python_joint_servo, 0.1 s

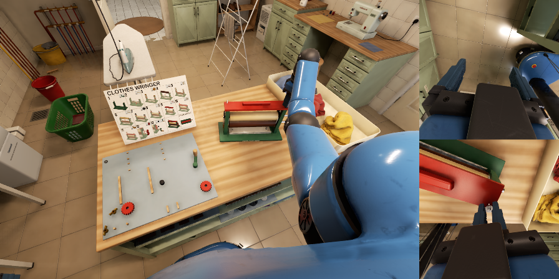R joints 38 59 49 0 -108 -50, 585 -615 1056, 1 0 -100, 20 -98 0, 16. L joints 62 26 71 0 -97 -62, 322 670 842, 0 0 -100, 0 -100 0, 94. Torso joints 706. Base. Head -21 52. Camera 101 -25 1624, 57 -21 -79, -35 -94 0
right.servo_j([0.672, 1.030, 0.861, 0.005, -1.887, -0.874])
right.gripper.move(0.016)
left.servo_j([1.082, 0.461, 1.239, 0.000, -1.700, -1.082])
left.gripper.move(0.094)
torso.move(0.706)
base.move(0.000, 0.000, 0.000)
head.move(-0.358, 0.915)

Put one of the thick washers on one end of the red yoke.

right.servo_j([0.672, 1.027, 0.845, 0.002, -1.869, -0.874])
right.gripper.move(0.009)
left.servo_j([1.081, 0.459, 1.243, 0.000, -1.702, -1.081])
head.move(-0.360, 0.915)
